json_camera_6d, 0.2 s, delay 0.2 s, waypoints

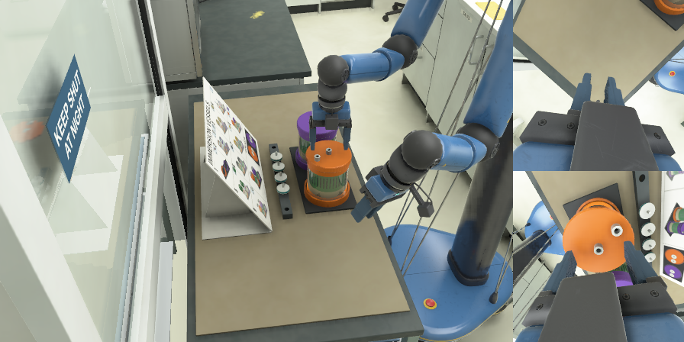R 198 -74 1374, 5 77 64, -100 1 6, 78. L 238 93 1128, -35 60 72, 80 -21 56, 25. Base. Camera 1026, -5 -77 -64
{"right": {"position": [0.198, -0.074, 1.374], "rotation": [-0.042, 0.641, -0.766, -0.998, 0.011, 0.064], "gripper": 0.078}, "left": {"position": [0.238, 0.093, 1.128], "rotation": [-0.486, -0.773, 0.407, 0.800, -0.206, 0.564], "gripper": 0.025}, "base": [0.000, 0.000, 0.000]}

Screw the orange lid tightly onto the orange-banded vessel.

{"right": {"position": [0.191, -0.070, 1.370], "rotation": [0.442, 0.559, -0.701, -0.896, 0.315, -0.313], "gripper": 0.078}, "left": {"position": [0.239, 0.093, 1.128], "rotation": [-0.486, -0.773, 0.407, 0.800, -0.206, 0.564], "gripper": 0.025}, "base": [0.000, 0.000, 0.000]}
